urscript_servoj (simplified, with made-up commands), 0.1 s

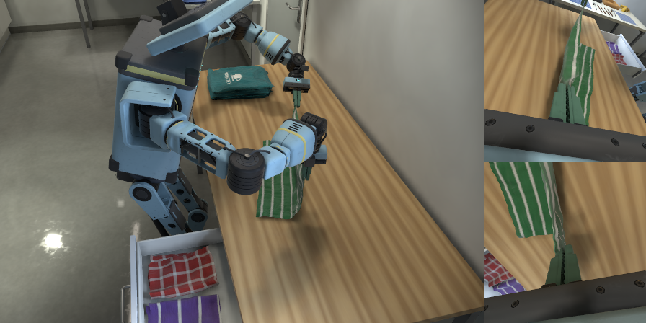R joints 98 40 -88 95 85 -89 -35, 502 -210 981, 0 0 -100, 100 0 0, 2. L joints 107 56 -120 80 -13 58 81, 504 253 982, 1 -87 -49, -99 -6 10, 2. Torso joints 488. Base. Camera 317 -1238 1893, -2 77 -64, 100 4 0
right: servoj([1.7132, 0.7015, -1.5316, 1.6601, 1.4803, -1.5449, -0.6120])
right: rq_move(251)
left: servoj([1.8612, 0.9726, -2.0881, 1.3988, -0.2207, 1.0161, 1.4128])
left: rq_move(251)
set_torso([0.488])
set_base([0.000, 0.000, 0.0000])

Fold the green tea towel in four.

right: servoj([1.6828, 0.6609, -1.5395, 1.5637, 1.4543, -1.5112, -0.6641])
right: rq_move(255)
left: servoj([1.8063, 0.9020, -2.0745, 1.2794, -0.2038, 1.0432, 1.3916])
left: rq_move(255)
